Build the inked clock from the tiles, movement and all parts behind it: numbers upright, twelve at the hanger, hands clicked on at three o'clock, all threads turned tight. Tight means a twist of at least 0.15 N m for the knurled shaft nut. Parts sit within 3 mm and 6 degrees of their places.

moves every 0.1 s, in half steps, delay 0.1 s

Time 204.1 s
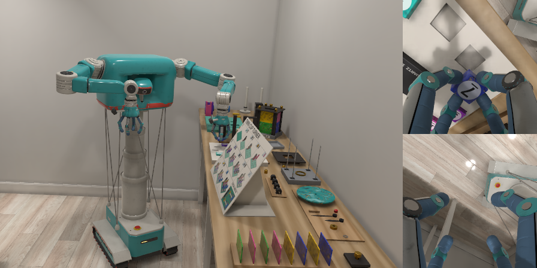C516 R419634694500600500511500599067t500460623i541500623m500540623r460500623e348575682 L534647731500600500400500495027t500519623i520500623m500479623r480500623e540583802

L488536490
L494528496
L496516501
L498506501
hold
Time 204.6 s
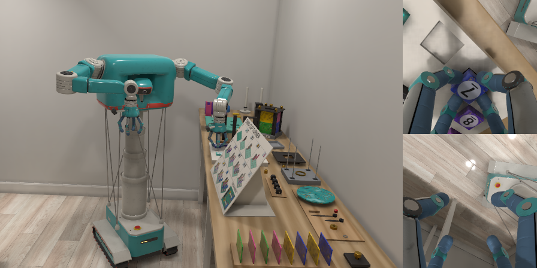C516 R419634694500600500511500599067t500460623i541500623m500540623r460500623e348575682 L531655728500600500400500495027t500519623i520500623m500479623r480500623e537588799

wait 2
Lt500496498i493500497m500507497r507500497
Lt500501500i499500500m500501500r501500500
Lt500502500i501500500m500498500r499500500
Lt500503500i503500500m500497500r497500500
Lt500503500i504500500m500496500r496500500
Lt500505500i506500500m500495500r493500500
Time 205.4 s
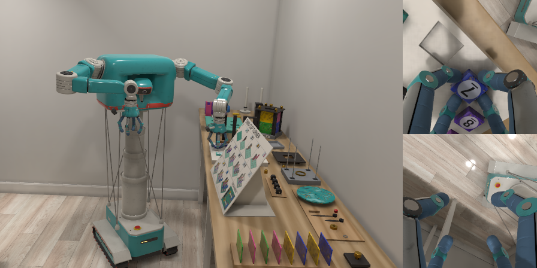C516 R419634694500600500511500599067t500460623i541500623m500540623r460500623e348575682 L531656728500600500400500495032t500522623i523500624m500476623r478500623e537588798

Lt500505500m500497500r494500500
Lm500498500r496500500
Li501500500
hold
L501482504
L502456506
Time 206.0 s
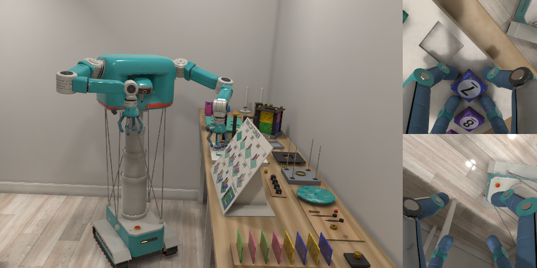C516 R419634694500600500511500599067t500460623i541500623m500540623r460500623e348575682 L531656728500600500400500495041t500528623i528500624m500473623r472500623e537587799

L506424515500492500500
L512398534500480500500
L522388554500470500500
L530392570500462500500
L533396579500458500500
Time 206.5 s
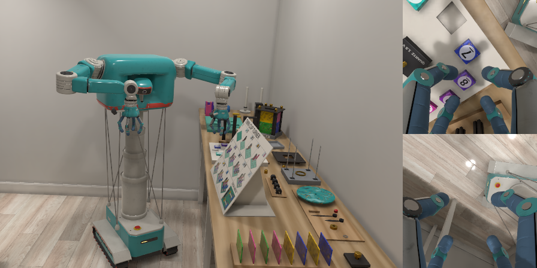C516 R419634694500600500511500599067t500460623i541500623m500540623r460500623e348575682 L535633737501600500402501479042t500528623i528500624m500473623r472500623e545574810

L534398581501456502500
L535410585501454502500
L541426594500448500500e510448590
L545452605500442500500e503454607
L548480614501438502500
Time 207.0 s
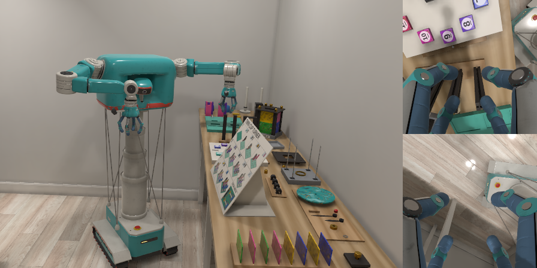C516 R419634694500600500511500599067t500460623i541500623m500540623r460500623e348575682 L545609760501600499421500438042t500528623i528500624m500473623r472500623e548560835

L551498622501434502500
L551506622501432502500
L550510620500432500500
L550514620500434500500
L550520620501436502500
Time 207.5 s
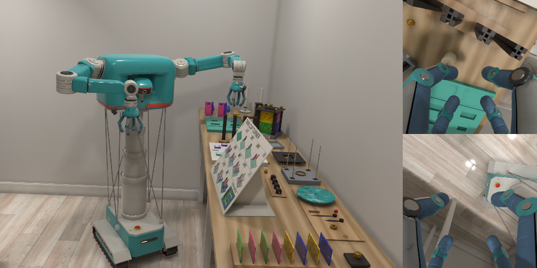C516 R419634694500600500511500599067t500460623i541500623m500540623r460500623e348575682 L559610792501600500473500404042t500528623i528500624m500473623r472500623e541550865

L550522620501434502500
L550524620500434500500
L550524620500434500500
L550524620500436500500
L552526619502434499500e473484525
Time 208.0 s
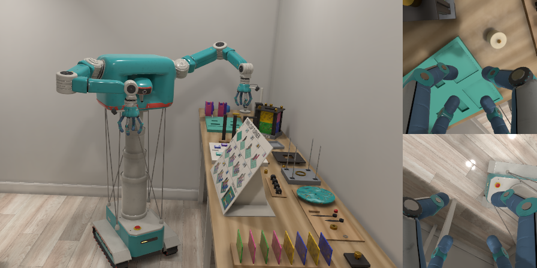C516 R419634694500600500511500599067t500460623i541500623m500540623r460500623e348575682 L572617825500600499534499406042t500528623i528500624m500473623r472500623e529540879

L550530618503434501500
L548536614501436502500
L548546612500438500500
L547554611502440499500
L544556608502442499500
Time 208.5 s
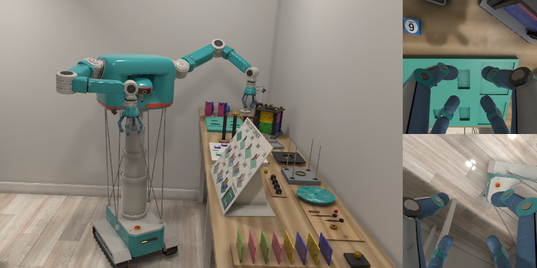C516 R419634694500600500511500599067t500460623i541500623m500540623r460500623e348575682 L586627856500600500581500442042t500528623i528500624m500473623r472500623e528541880

L544556608502442499500
L540550596500448500500
L531540574500460500500
L519524546502474499500
L508508521502488499500
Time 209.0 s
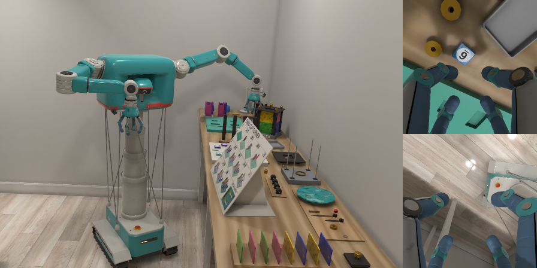C516 R419634694500600500511500599067t500460623i541500623m500540623r460500623e348575682 L596641880499600500599501484042t500528623i528500624m500473623r472500623e535551877

hold
hold
hold
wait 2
L500500500
hold
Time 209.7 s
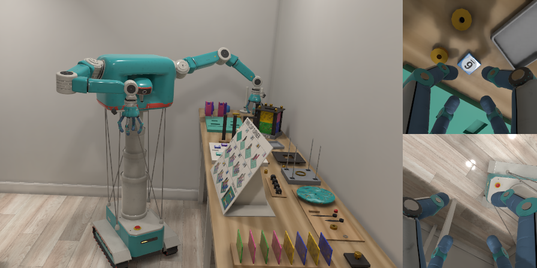C516 R419634694500600500511500599067t500460623i541500623m500540623r460500623e348575682 L597641882500600500599500487042t500528623i528500624m500473623r472500623e535551877

hold
hold
L496516501i501500500m500499500
L496538501
L496560501
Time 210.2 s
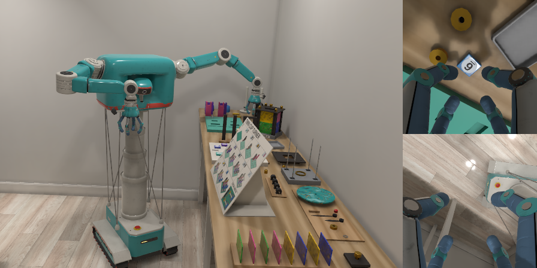C516 R419634694500600500511500599067t500460623i541500623m500540623r460500623e348575682 L596644882500600500599500487042t500528623i528500624m500472623r472500623e535552876

L496570500
L494560502
L496542501
L498520501
L500506500
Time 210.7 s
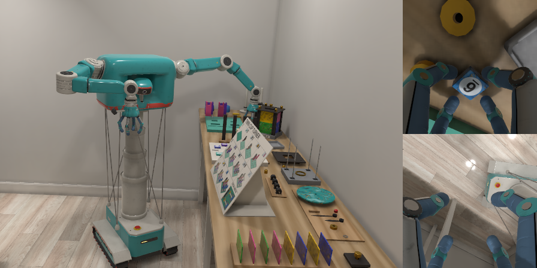C516 R419634694500600500511500599067t500460623i541500623m500540623r460500623e348575682 L596659882500600500599500487042t500528623i528500624m500472623r472500623e539562873

hold
hold
Lt500496500i495500500m500504500r505500500
Lt500495500i494500500m500505500
Li494500500m500505500r505500500
Lt500495500i494500499m500505500r506500500
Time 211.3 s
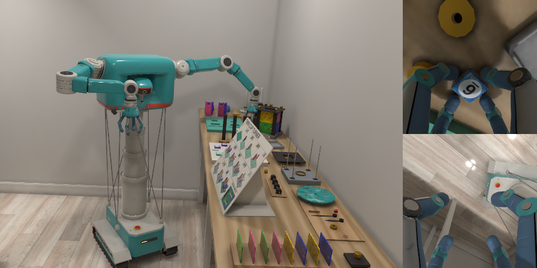C516 R419634694500600500511500599067t500460623i541500623m500540623r460500623e348575682 L596659882500600500599500487036t500524623i525500624m500475623r476500623e539562873

Lt500495500i494500499m500505500r505500500
Lt500495500i494500500m500505500r506500500
Lt500499500i499500500m500501500r502500500
Lt500496498i494500497m500506497r507500497
Lt500493496i488500494m500511495r512500494
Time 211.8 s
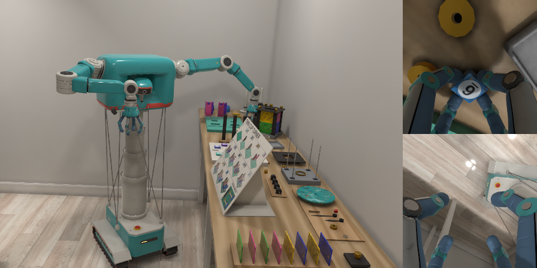C516 R419634694500600500511500599067t500460623i541500623m500540623r460500623e348575682 L596659881500600500599500487029t500521624i521500624m500478624r479500624e539562873

Lt500490495i485500492m500514493r515500492
L499494503i486500494m500513494r514500493
L498470501
L498440494499502498500
L491412476499512498500
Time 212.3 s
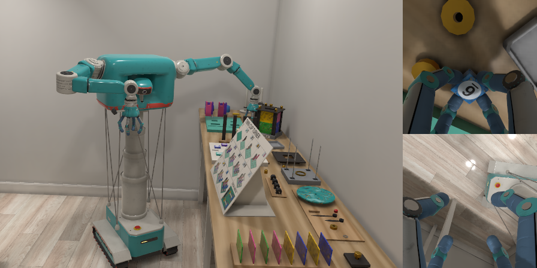C516 R419634694500600500511500599067t500460623i541500623m500540623r460500623e348575682 L596654881500600500599500486027t500520623i520500623m500479623r480500623e538558875

L480396452498526501500
L471404426498540501500
L464420407500548500500
L460430397500554500500
L459434394500556500500
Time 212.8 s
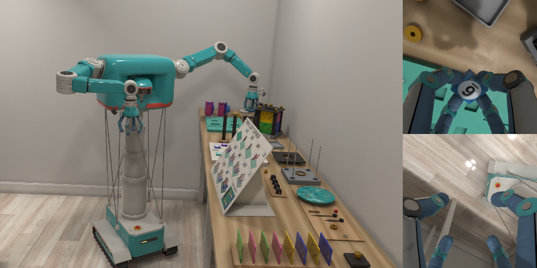C516 R419634694500600500511500599067t500460623i541500623m500540623r460500623e348575682 L588631860500600500587500451027t500520623i520500623m500479623r480500623e528541880

L456440392500556500500e488488509
L456446391498556501500
L455454389498558501500
L453462385501560502500
L452464381500562500500
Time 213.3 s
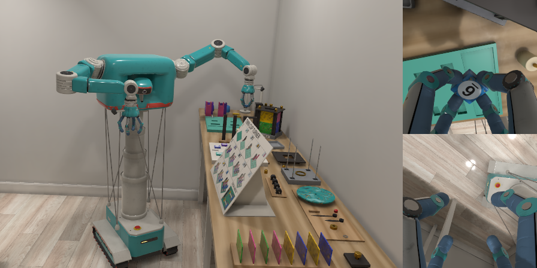C516 R419634694500600500511500599067t500460623i541500623m500540623r460500623e348575682 L577619833500600500554500416027t500520623i520500623m500479623r480500623e527539880

L453466383498560501500
L453468383498560501500
L453468383500562500500
L453468383500562500500
L453470383500560500500
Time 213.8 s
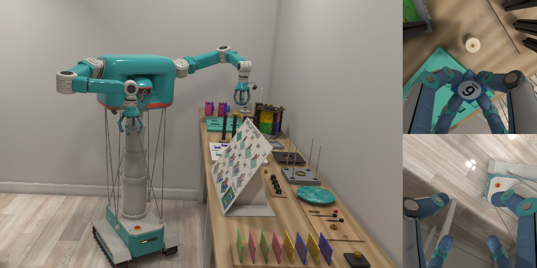C516 R419634694500600500511500599067t500460623i541500623m500540623r460500623e348575682 L564610801500600500499500400027t500520623i520500623m500479623r480500623e538547870

L450476382498562501500
L450482382498562501500e533534398
L450494382500562500500e524528387
L450506382500562500500
L452528388500558500500
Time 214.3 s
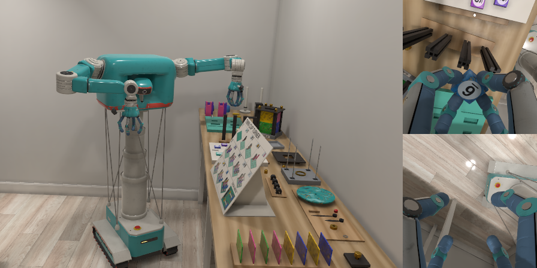C516 R419634694500600500511500599067t500460623i541500623m500540623r460500623e348575682 L550607766500600500439500421027t500520623i520500623m500479623r480500623e548559837

L455550395499556498500
L460566402497552499500
L461574406498550501500
L460578408500548500500
L460578408499548498500
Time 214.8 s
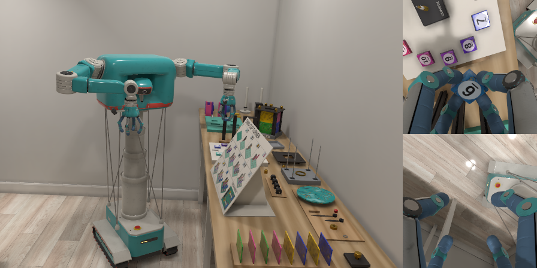C516 R419634694500600500511500599067t500460623i541500623m500540623r460500623e348575682 L541623741499600500411500455027t500520623i520500623m500479623r480500623e546569815

L460578408497548499500
L462574414498546501500
L472566436500536500500
L483548459499524498500
L491526482497512499500
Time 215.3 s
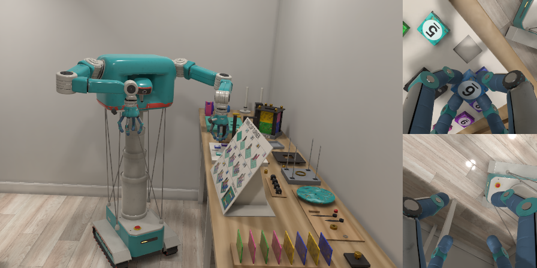C516 R419634694500600500511500599067t500460623i541500623m500540623r460500623e348575682 L532645718500600501400500493027t500520623i520500623m500479623r480500623e533582789

hold
hold
hold
hold
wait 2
L499496503
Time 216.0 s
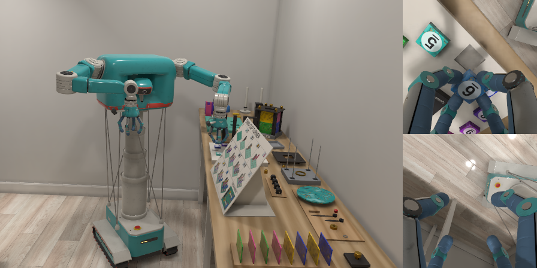C516 R419634694500600500511500599067t500460623i541500623m500540623r460500623e348575682 L531646718500600500400500495027t500520623i520500623m500479623r480500623e532583789

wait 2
L492512495
L484528485
L484536485
L490534489
L494528496
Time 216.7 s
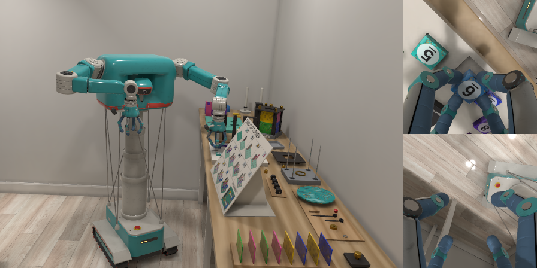C516 R419634694500600500511500599067t500460623i541500623m500540623r460500623e348575682 L529652715500600500400500495027t500520623i520500623m500479623r480500623e528586785

L496518500i486501493m501512495r513501494
L498506501
hold
Li486501494m501512495r513501494
hold
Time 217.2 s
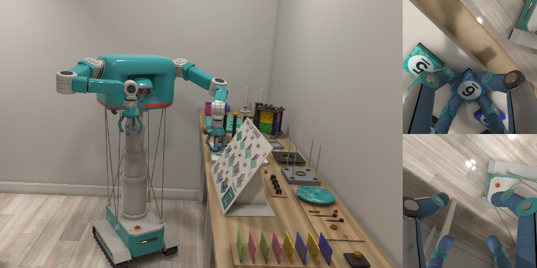C516 R419634694500600500511500599067t500460623i541500623m500540623r460500623e348575682 L528656714500600500400500495027t500520623i520500623m500479623r480500623e527588785

hold
Lt500496499i493501498m500506498r507501498
Lt500499500i499500500m500501500r500500501
Lt500502500i501500500m500499500r498500500
Lt500503500i502500500m500497500r497500500
Lt500504499i503500499m500496499r496500499
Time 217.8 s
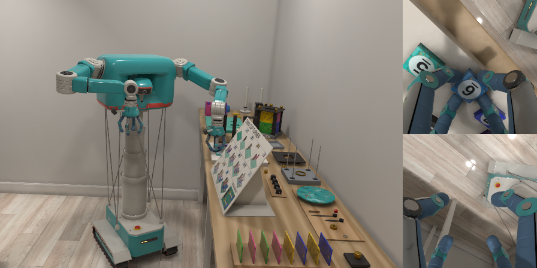C516 R419634694500600500511500599067t500460623i541500623m500540623r460500623e348575682 L528656714500600500400500495031t500522623i522500623m500478623r478500623e527588785

Lt500505500i505500500m500495500r494500500
Li506500500r493500500
hold
Li505500500r495500500
Lt500501500r496500501
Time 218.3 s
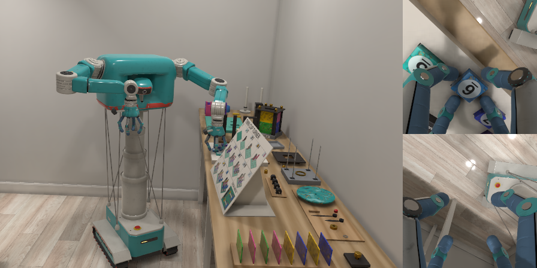C516 R419634694500600500511500599067t500460623i541500623m500540623r460500623e348575682 L528656714500600500400500495040t500527623i528500623m500474623r472500623e527588785

L499484503500502500500m500498500
L496458506500504500500i500500501r498500501
L478438516500520500500i498500500r501500500
L451432539500546500500r502500500
L428444560500568500500r503500500
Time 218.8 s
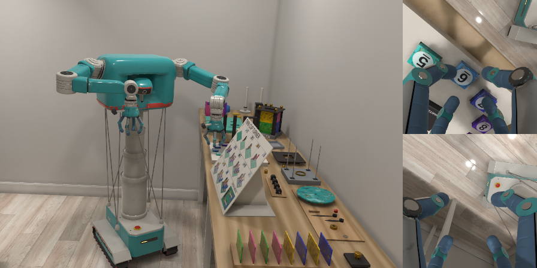C516 R419634694500600500511500599067t500460623i541500623m500540623r460500623e348575682 L523645718500600500401500512042t500528623i529500623m500472623r470500623e532582789

L419466568500578500500
L423482564500574500500
L438490551503558501500
L461494533503536501500
L482496515501516502500
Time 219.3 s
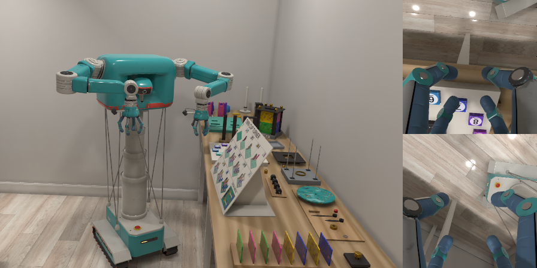C516 R419634694500600500511500599067t500460623i541500623m500540623r460500623e348575682 L506640732500600500422500563042t500528623i528500623m500472623r472500623e537579796

hold
hold
hold
hold
hold
B504500498
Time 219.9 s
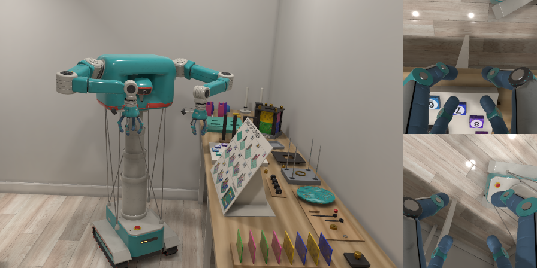C516 R419634694500600500511500599067t500460623i541500623m500540623r460500623e348575682 L505640733499600500424500565042t500528623i528500623m500472623r472500623e538579796

B511500493
B520500487
B528499481
B535498477
B542497476
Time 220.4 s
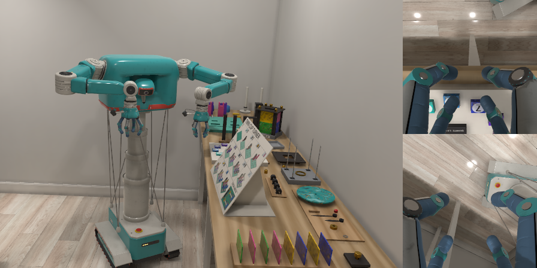C516 R420634683500600500517500599067t500460623i541500623m500540623r460500623e348575676 L508640717499600500428500570042t500528623i528500623m500472623r472500623e544579779

B549497477
B555496475
B560495471
L497498499 B564494471
B567494474
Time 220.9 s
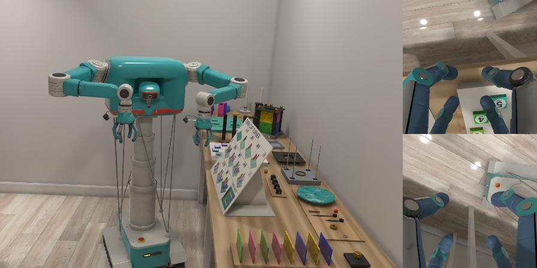C516 R418634660500600500529500596067t500460623i541500623m500540623r460500623e347575663 L510640683499600500437500578042t500528623i528500623m500472623r472500623e552579744

B570493477
B571493479
L500498500 B570493480
B569492481
R498498501 B567491482
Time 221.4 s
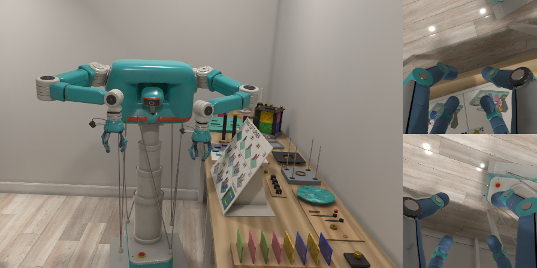C516 R413634626500600500544500590067t500460623i541500623m500540623r460500623e343575642 L507640633499600500451500587042t500528623i528500623m500472623r472500623e559579688

B564491483
B561490486
B556490489
R501496504 L501496504 B550489492
B544489496
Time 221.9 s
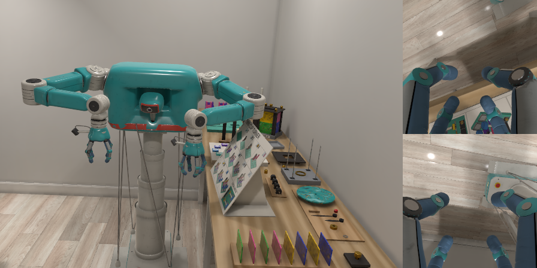C516 R405634597500600500556500583067t500460623i541500623m500540623r460500623e338575622 L500641591499600500463499593042t500528623i528500623m500472623r472500623e558579637

B538488500
B531488504
B523487508
B515487513
B507486518
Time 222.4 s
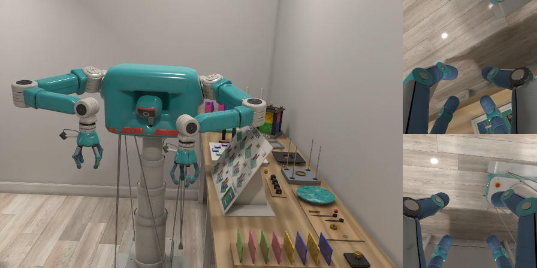C516 R400634581500600500562500579067t500460623i541500623m500540623r460500623e334575609 L494640570500600500470499595042t500528623i528500623m500472623r472500623e555579607

hold
hold
hold
hold
hold
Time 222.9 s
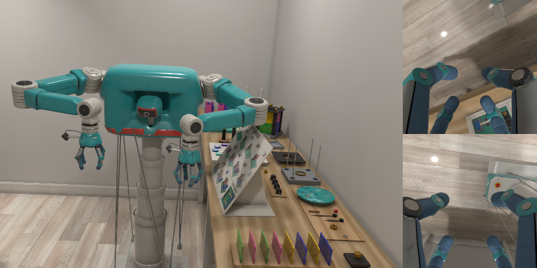C516 R403634580500600500559500581067t500460623i541500623m500540623r460500623e336575605 L497640571499600500467500594042t500528623i528500623m500472623r472500623e557579610

hold
hold
L508472504t500502500i502500500m500498500r498500500 B500500500
L519444506500498500500t500510500i510500500m500490500r489500500
L541418508500494500500t500519500i519500500m500482500r481500500
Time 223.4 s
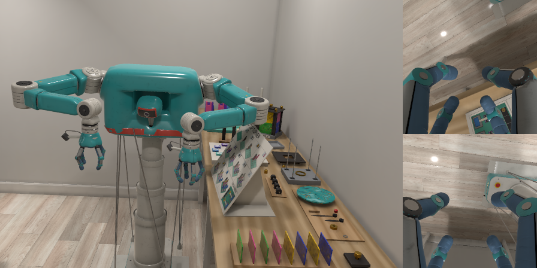C516 R403634580500600500559500581067t500460623i541500623m500540623r460500623e336575605 L499637571500600500467500594044t500529623i529500623m500471623r472500623e558578611

L562402513500492500500t500525500i525500500m500475500r475500500
L574396515500492500500t500527500i528500500m500472500r472500500
L576394515500492500500t500528500i529500500m500471500r471500500
L574394515502492499500t500518500i522500499m500478499r478500499
L572394516502492499500t500511499i513500499
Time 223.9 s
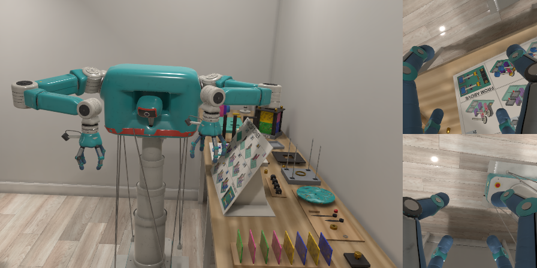C516 R403634580500600500559500581067t500460623i541500623m500540623r460500623e336575605 L518608575499600500459500591124t500569624i568500624m500432624r432500624e572562622

L574394515499492498500
L576394515499492498500m500499500
L580400515500492500500t500501500
L589412516502490499500e526452552
L603440520502488499500e530458564
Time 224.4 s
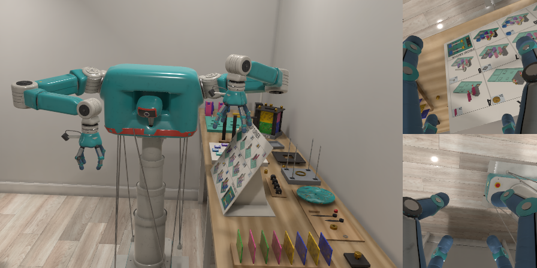C516 R403634580500600500559500581067t500460623i541500623m500540623r460500623e336575605 L539581579499600500452499588126t500573623i573500623m500427623r427500623e580549634

L617464523499486498500e534478569
L624486525499486498500e534494569
L627496526500486500500
L627504526500486500500
L622512525501488497500
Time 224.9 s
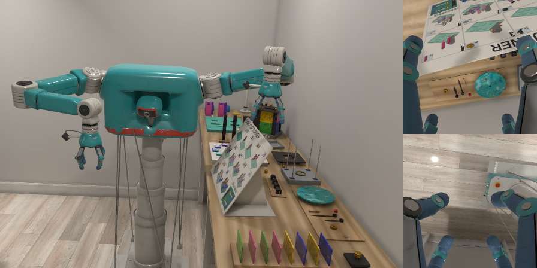C516 R403634580500600500559500581067t500460623i541500623m500540623r460500623e336575605 L569577585499600500442500582126t500573623i573500623m500427623r427500623e587546649

L611538523501488497500
L599568519500490500500
L585590518500490500500
L574600515500492500500
L569602515500492500500
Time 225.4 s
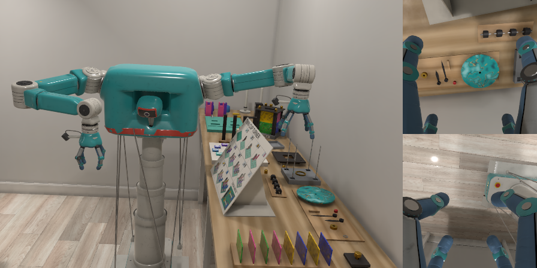C516 R404634580500600500559500581067t500460623i541500623m500540623r460500623e336575605 L596594591500600501434499575126t500573623i573500623m500427623r427500623e592549661

L569604515499492498500
L571604514499492498500
L569604515500492500500
L569604515498492501500
L565600514498494501500
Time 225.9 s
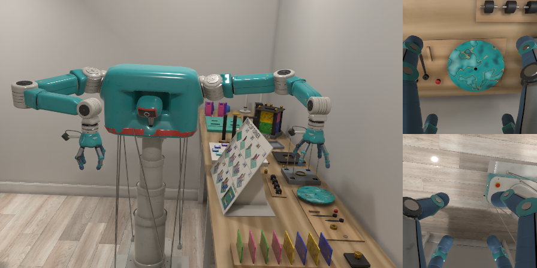C516 R403634580500600500559500581067t500460623i541500623m500540623r460500623e336575605 L615622594500600501429499570126t500573623i573500623m500427623r427500623e594556662

L547582511499496498500
L526562507
L510532503500498500500
L501508502
hold
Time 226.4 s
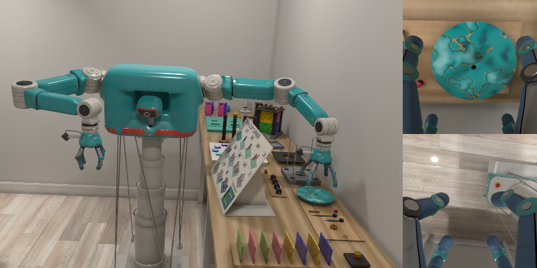C516 R403634580500600500559500581067t500460623i541500623m500540623r460500623e336575605 L624640596500600500427500568126t500573623i573500623m500427623r427500623e594566658

hold
hold
hold
L500498500
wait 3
Lt500502499i502500499m500498499r498500499
Lt500511495i511500495m500489495r489500495
Lt500523486i522500486m500477486r477500486
Lt500528479i528500479m500472479r472500479
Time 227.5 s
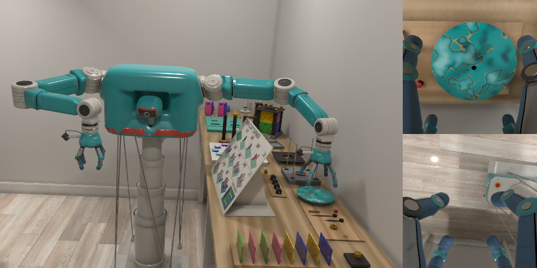C516 R403634580500600500559500581067t500460623i541500623m500540623r460500623e336575605 L624640596500600500427500568126t500575622i575500622m500425622r425500622e594566658

Lt500522481i523500480m500477480r477500480
Lt500512487r486500486
hold
hold
hold
